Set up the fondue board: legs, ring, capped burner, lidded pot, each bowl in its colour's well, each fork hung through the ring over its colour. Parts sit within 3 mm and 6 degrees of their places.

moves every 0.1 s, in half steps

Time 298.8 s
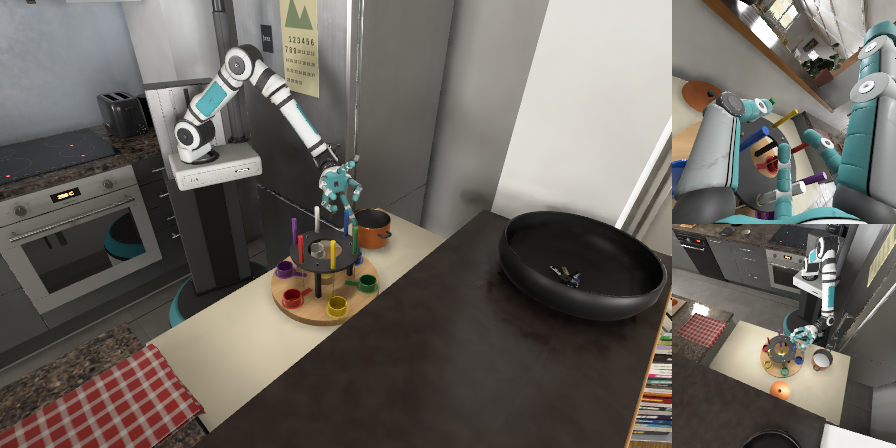C533 R506635489523512403403515479057t500462647i610464631m521529646r479529647l391465633e424554567

R480466547530526456500t500489500i503499497m507510500r493510500l496499496
R478472548533530451500t500489500m507510500r493510500
R478478548535532449500t500489500m507510500r493510500
R477480549534534452500t500489500m507509500r493510500l498499498
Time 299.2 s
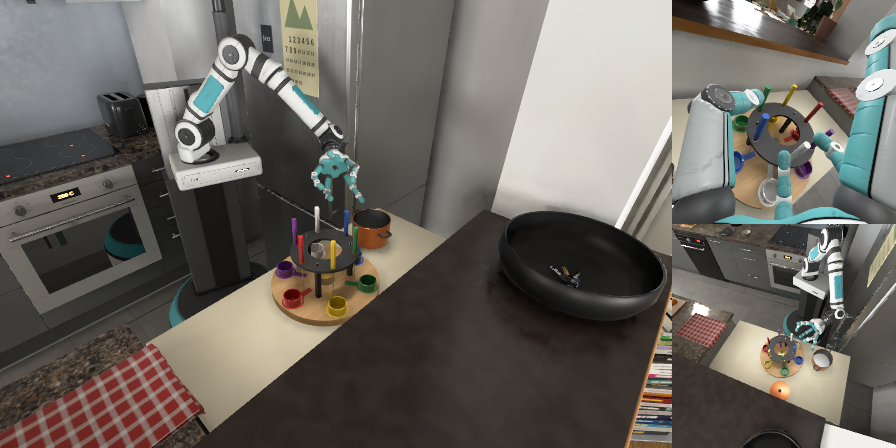C533 R501630500509531405415551509086t500448647i613463629m529541647r471541647l390465632e418548574

R477484547536536454500t500489500m507509500r493510500
R477486547536536454500t500489500m507510500r493510500
R477488547536536454500t500489500m507510500r493509500l496499496
R479488545537538455500t500489500m507510500r493509500
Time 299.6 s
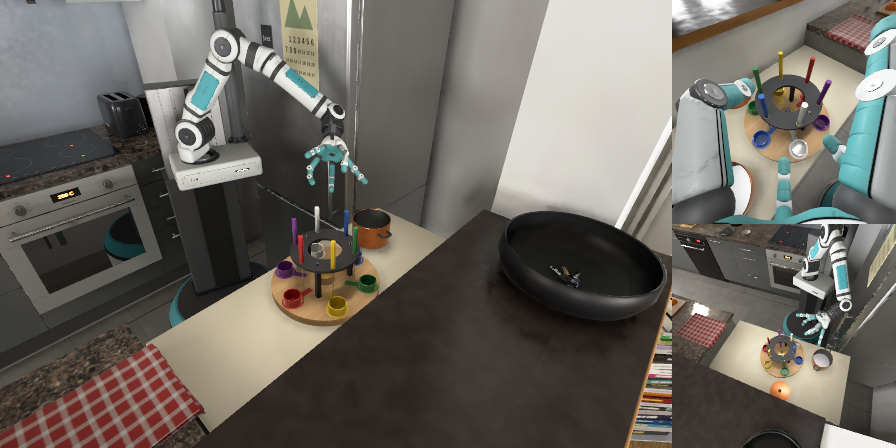C533 R496628511499554416445570545114t500434647i613463629m538553647r462552647l390465632e411543577

R478490544536540458500t500489500m507509500r493509500
R478494544536542461500t500489500m507509500r493510500l498499497
R478496544537544463500t500488500m507509500r493510500
R478496544538544464500m507509500r493509500
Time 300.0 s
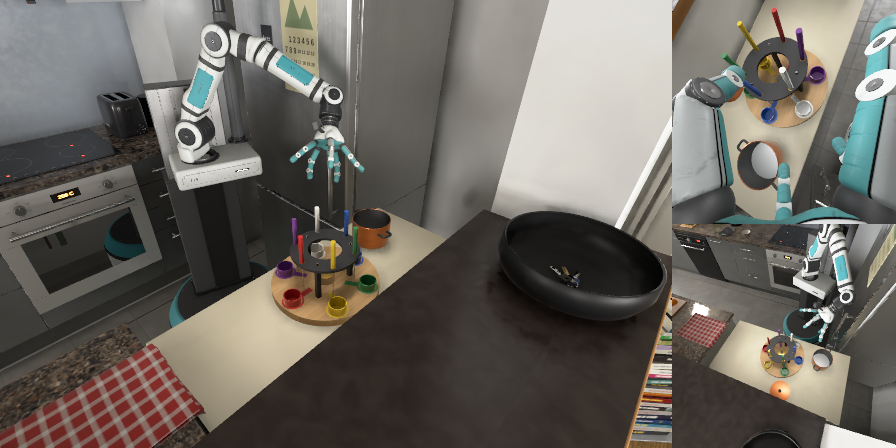C533 R492628521495576435486563576143t500420647i613463629m546564647r453564647l391465633e404539578

R476496542539546466500t500491500m506508500r494508500l498499498
R476498542539546469500l498499498
R476500542539548472500l495498496
R476504542538550474500
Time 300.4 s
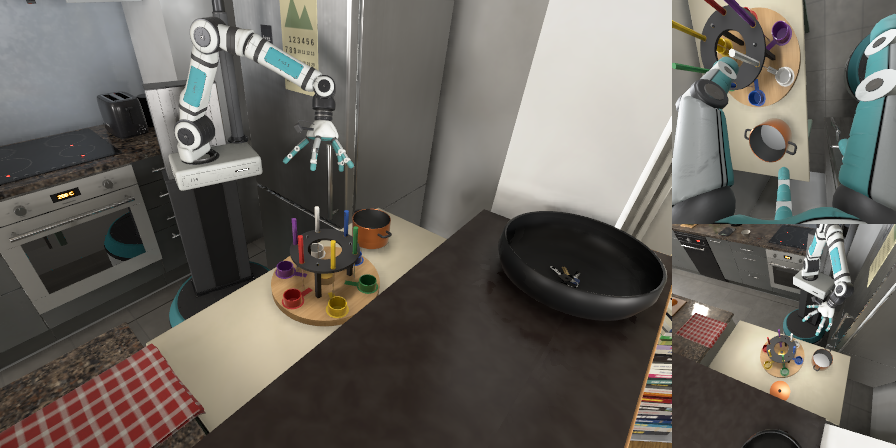C533 R488629531496593462529537588158t500413647i613463629m551571647r449571647l390464632e397536577

R478508541539550479500l496499496
R478512541540550480500
R478514538537548485500
R479518533533542491500
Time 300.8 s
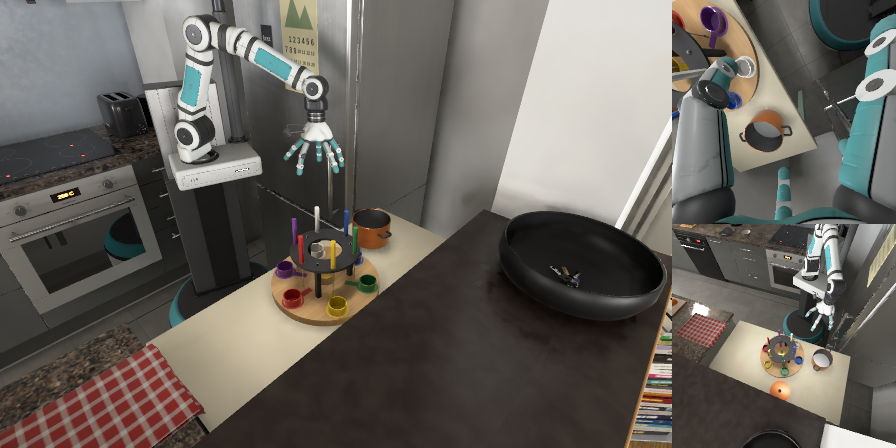C533 R484632541500600490564507576158t500413647i613463629m551571647r449571647l388463629e392534576

R487522522525530497500
R492520513514516502500
R496514505507506502500
hold
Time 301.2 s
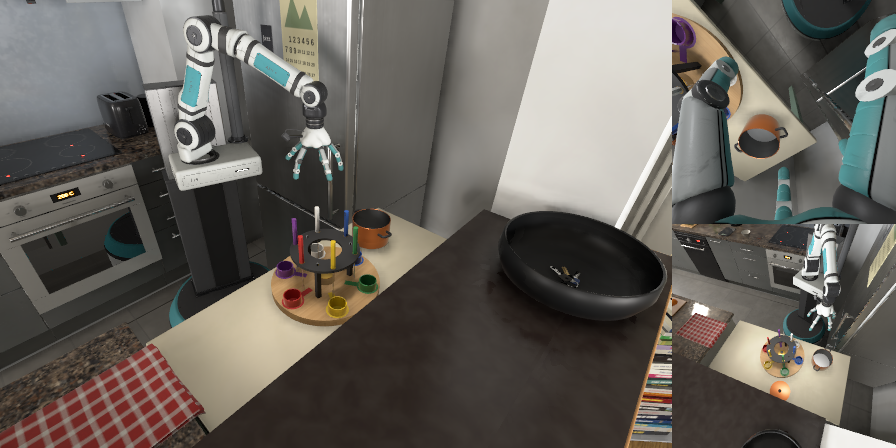C533 R483636544500600500573500569158t500413647i613463629m551571647r449571647l387463629e393535575

hold
hold
R496492501
R496480501e500482500
R497464500e503464500
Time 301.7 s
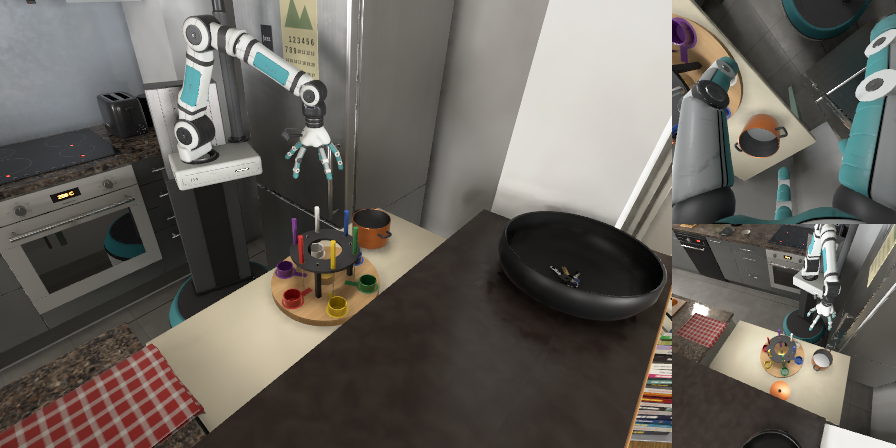C533 R482634544500600500572500569158t500413647i613463629m551571647r449571647l387463629e393533575

R498454501e503456500
R497454502e500458500
R496460501e503460500
R497474500e504470499
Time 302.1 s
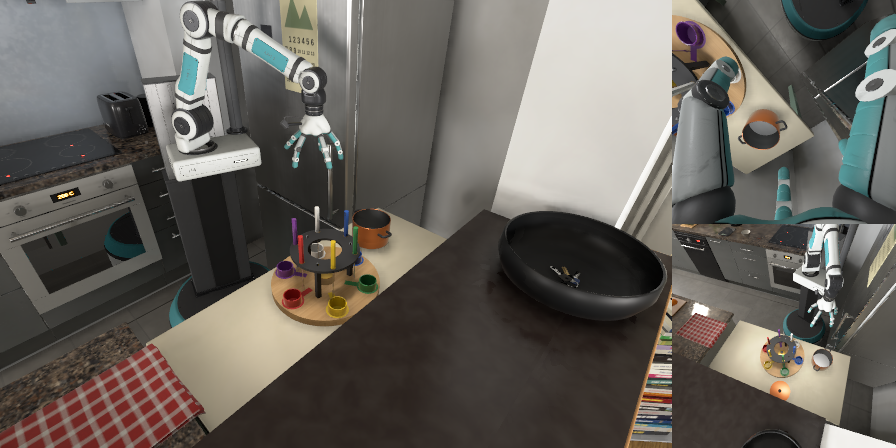C533 R482625544500600500572500569158t500413647i613463629m551571647r449571647l387463629e393523575

hold
hold
hold
hold
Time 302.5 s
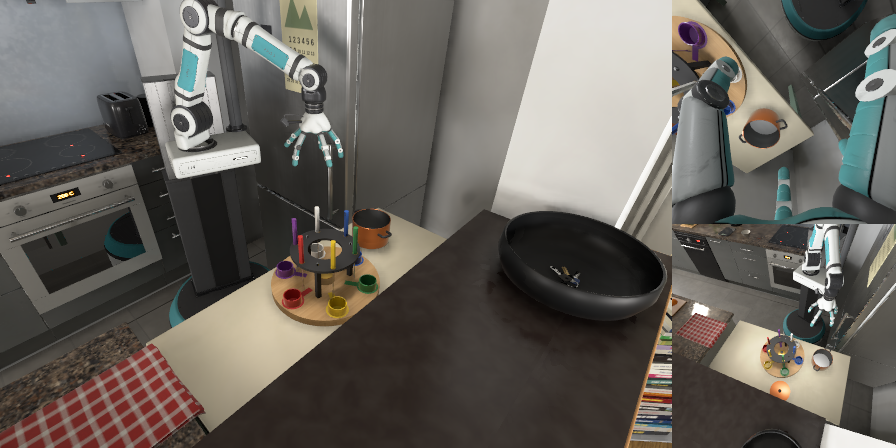C533 R482624544500600500572500569158t500413647i613463629m551571647r449571647l387463629e393522575

hold
B501500500
B507502500
B516505500
B525508500
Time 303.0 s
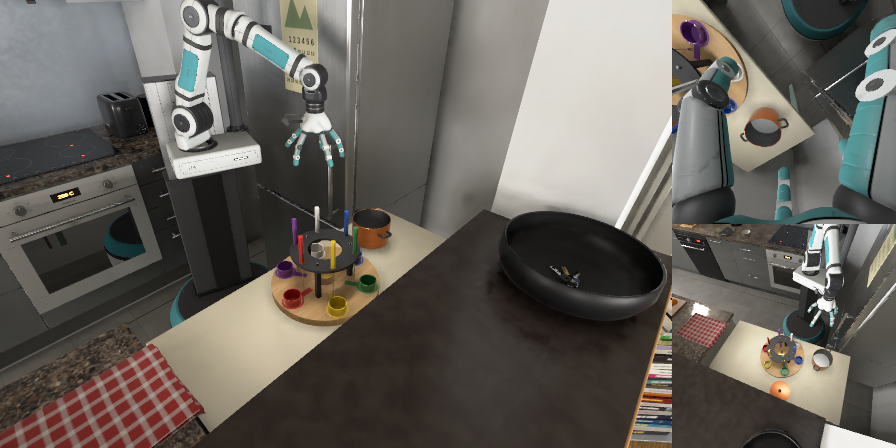C533 R484623542500600500572500569158t500413647i613463629m551571647r449571647l387463629e396522572

B533510500
B540512500
B545513500
B549515500
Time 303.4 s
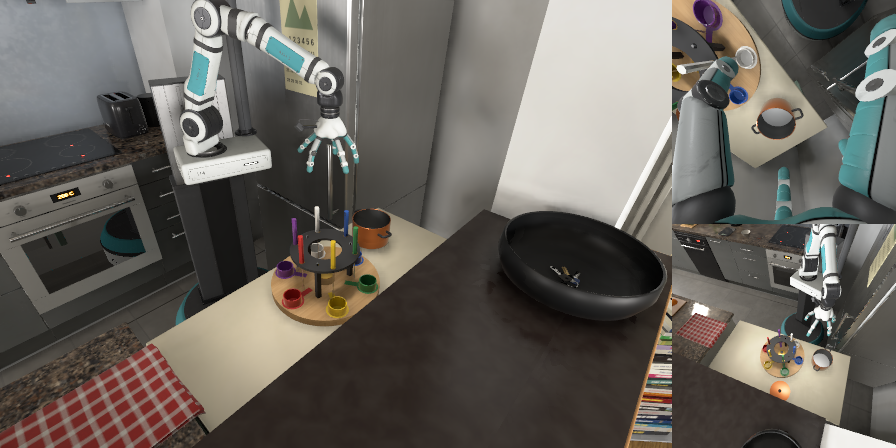C533 R497624529500600500572500569158t500413647i613463629m551571647r449571647l387463629e408522560

B551515500
B551515500
B549515500
B546514500
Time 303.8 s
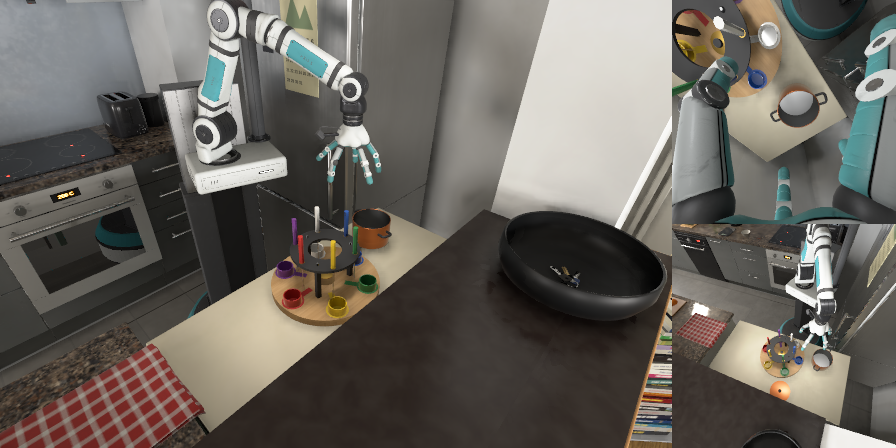C533 R515624512500600500572500569158t500413647i613463629m551571647r449571647l387463629e425522543

B542513500
B536511500
B528508500
B520506500
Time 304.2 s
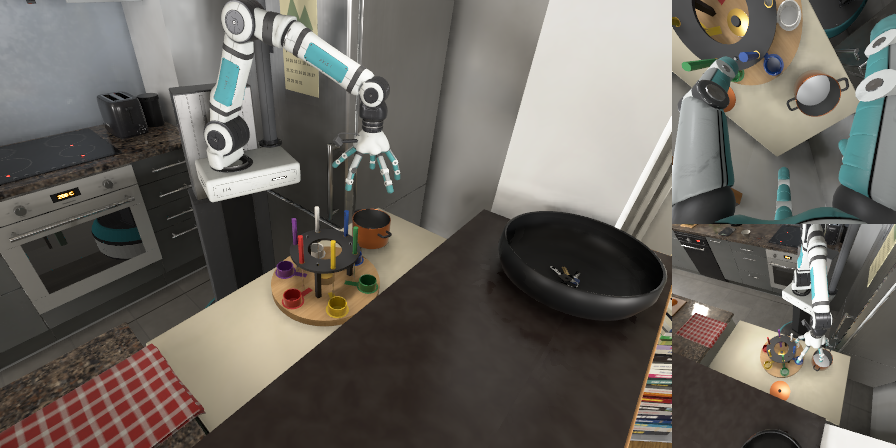C533 R527624500500600500572500569158t500413647i613463629m551571647r449571647l387463629e437522532

B511503500
hold
hold
hold
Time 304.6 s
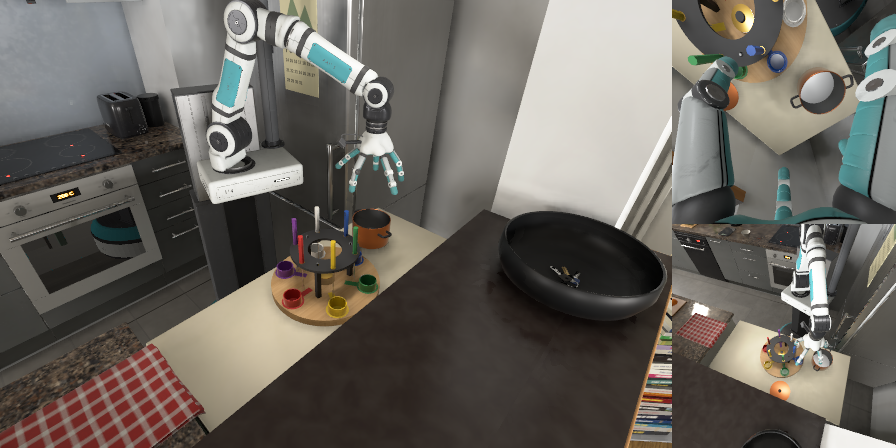C533 R528623499500600500572500569158t500413647i613463629m551571647r449571647l387463629e439522530

hold
hold
hold
hold
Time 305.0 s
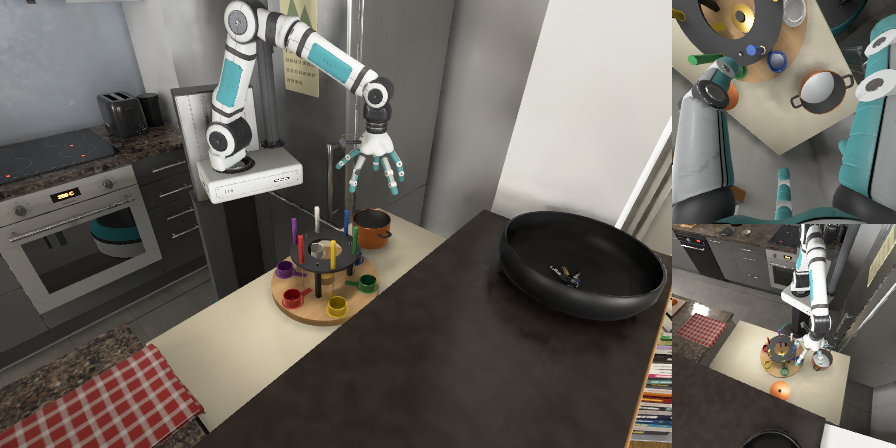C533 R529624498500600500572500569158t500413647i613463629m551571647r449571647l387463629e439522529

hold
R499496508
R500500520
R501524534
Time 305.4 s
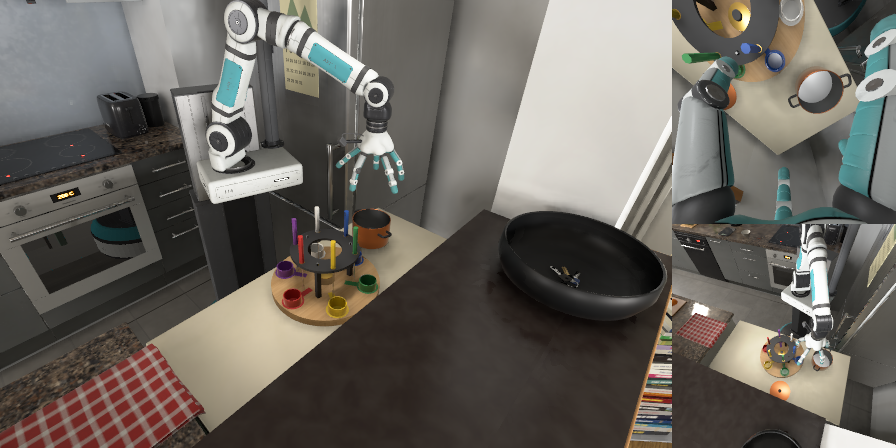C533 R529624501500600500572500569158t500413647i613463629m551571647r449571647l387463629e439522530

R503550548
R506572555
R507584560
R506590558
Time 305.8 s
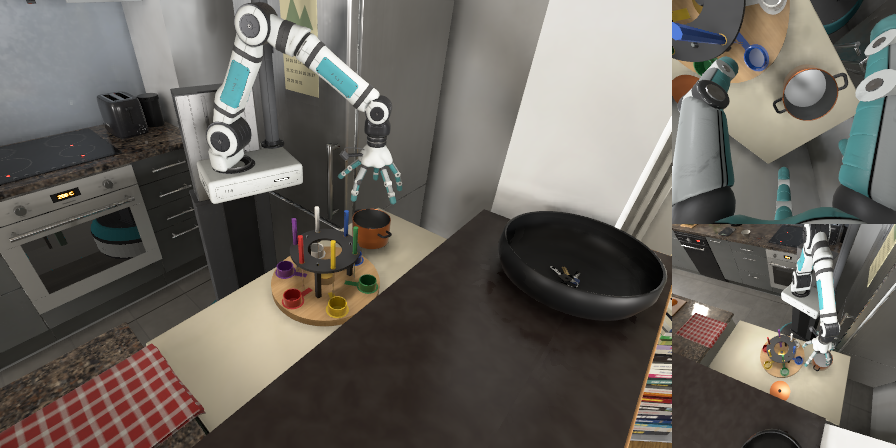C533 R531642514500600500572500569158t500413647i613463629m551571647r449571647l387463629e445524532

R504592556
R505594554
R505592551
R504584542
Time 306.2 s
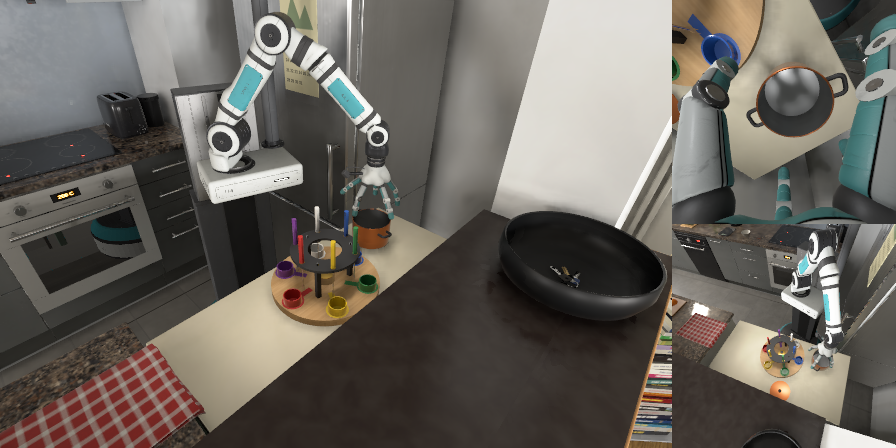C533 R533663525499600500572501569158t500413647i613463629m551571647r449571647l387463629e457530534

R501572532
R500552520
R497532510
R498512504
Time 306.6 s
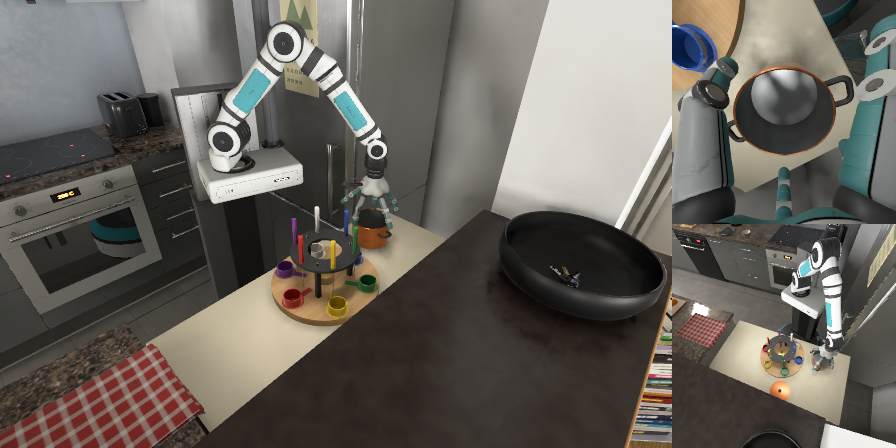C533 R533673529500600500572500569158t500413647i613463629m551571647r449571647l387463629e464535535

hold
hold
R497498500
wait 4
R500498500
hold
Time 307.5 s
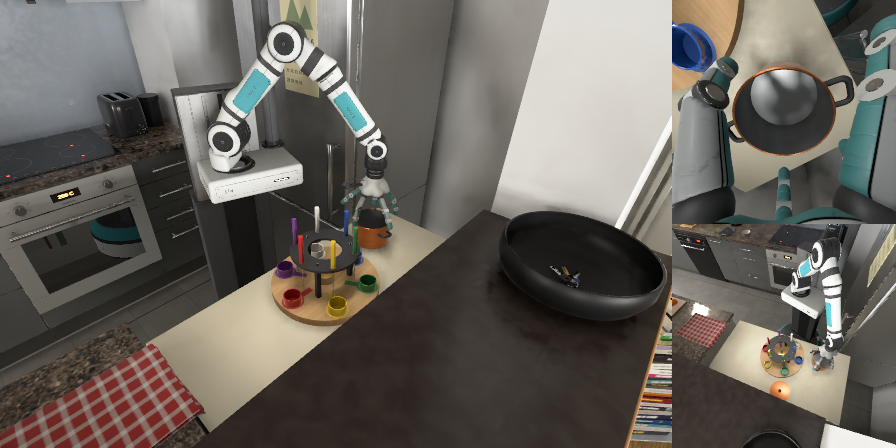C533 R533673529500600500572500569158t500413647i613463629m551571647r449571647l387463629e465535535

hold
hold
R497522500500502500500t500503500m498498500r501498500
R497544500t500504500m498497500r502497500
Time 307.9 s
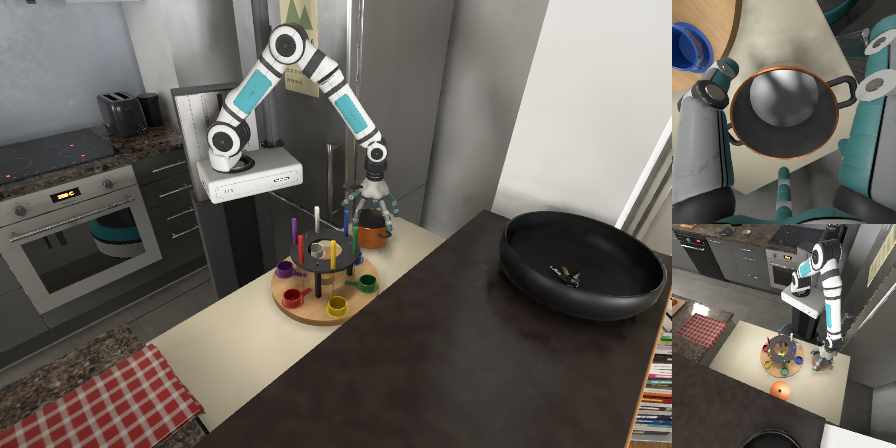C533 R533677529500600500573500568155t500414647i613463629m550569647r449569647l387463629e466536535

R497544500t500504499m498497499
R497532500499500498500t500503499m498497499r502497499
R497516500t500503500m498497500
Rt500503500m497496500r502497499
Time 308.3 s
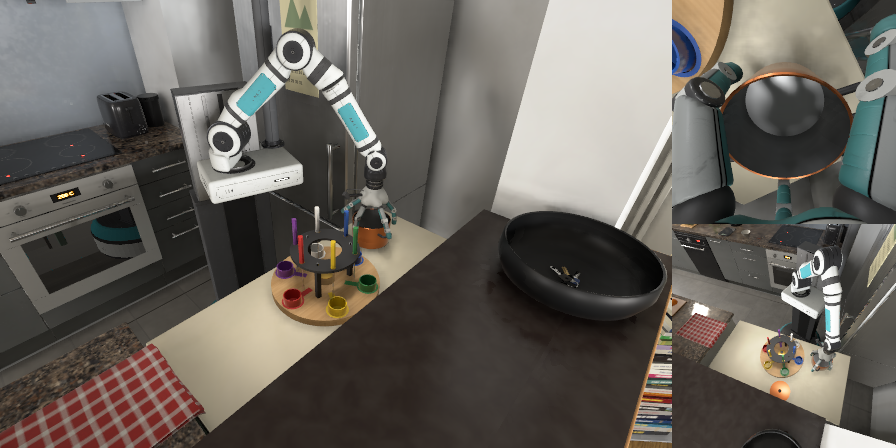C533 R533683529500600500573500568146t500419647i613463629m547565647r452566647l387463629e471540534

Rt500503500m497496500r503496500
Rt500503500m497496500r503496500
Rt500503500m500499500r503496500
Rt500503500r503496500
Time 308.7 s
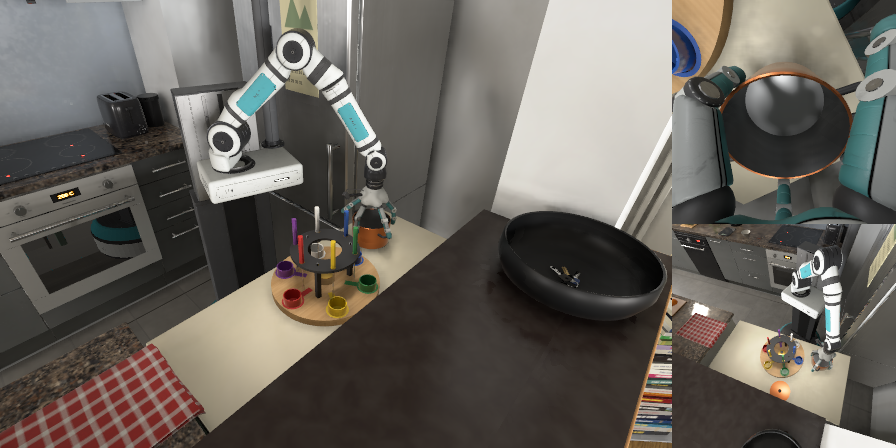C533 R533683529500600500573500568137t500423647i613463629m546563646r456561646l387463629e471540534

Rt500503500r503496500
Rt500499500m499499500r501499500
Rt500509501i498501502m493491501r506492501l502501502
Rt500520502i494502505m487483502r512484502l505502505
Rt500529500m483478501r516478500l506502505
Ri494502505l506502505
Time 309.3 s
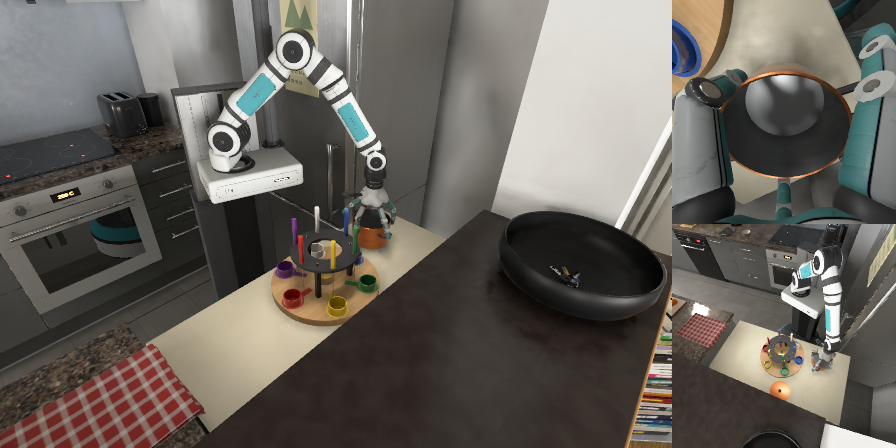C533 R533683529500600500573500568132t500426647i608465633m545561647r457559647l392465634e470540534

Ri503499497r516479500l496498496
Rm484478501l496498496
Rl496498496
Rl498499497
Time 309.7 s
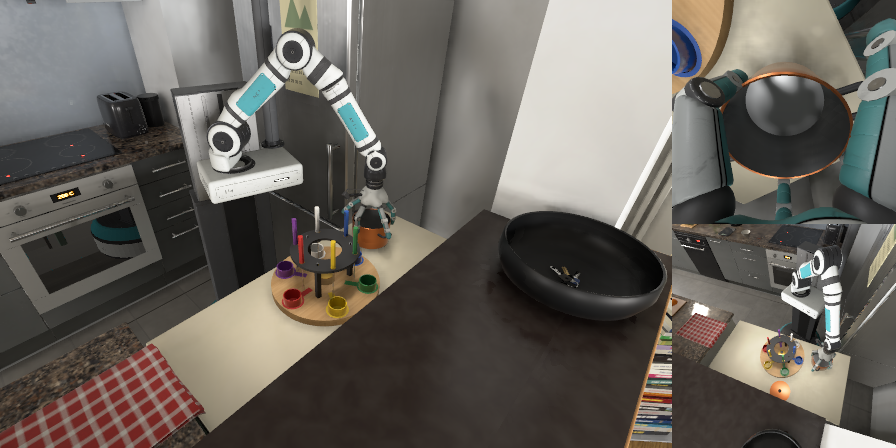C533 R533683529500600500573500568132t500426647i611464630m545561647r457559647l389464631e470540534

Ri501500499l499500498
hold
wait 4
R497492500
R497488500
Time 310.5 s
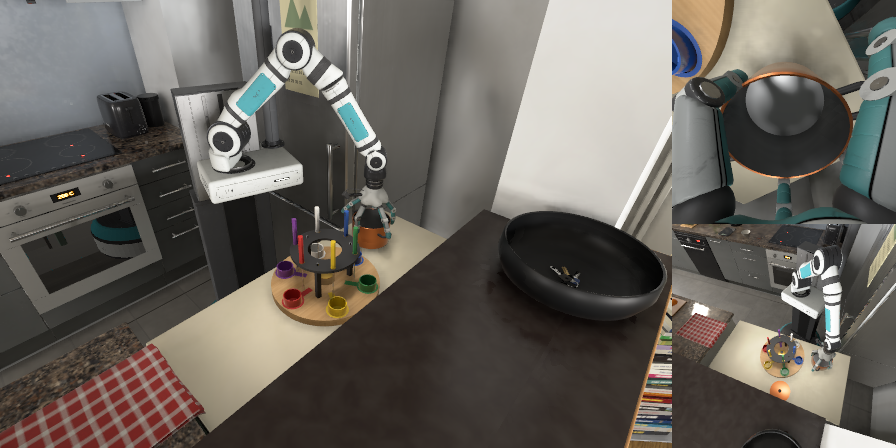C533 R533683529500600500573500568132t500426647i612464630m545561647r457559647l390464631e470540534

R498478501
R498468501
R497450500
R496426498500502500500
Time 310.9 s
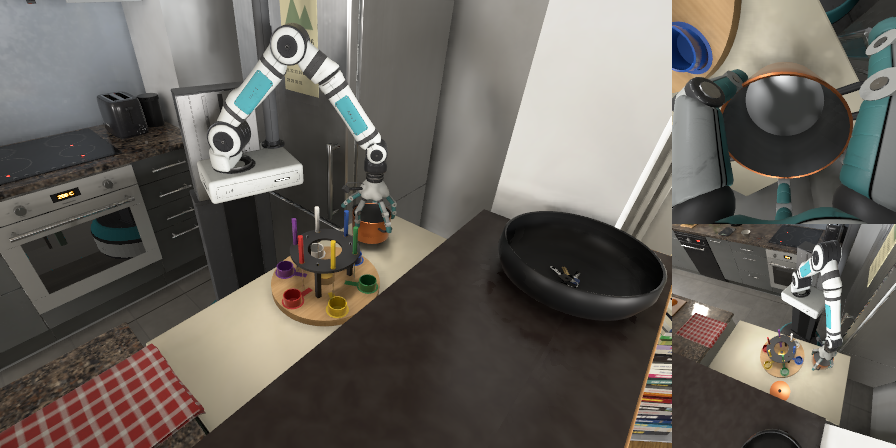C533 R533675529500600500573500568132t500426647i612464630m545561647r457559647l390464631e467536535

R492408493
R489400488500504500500
R485398483500508500500
R482398476500510500500
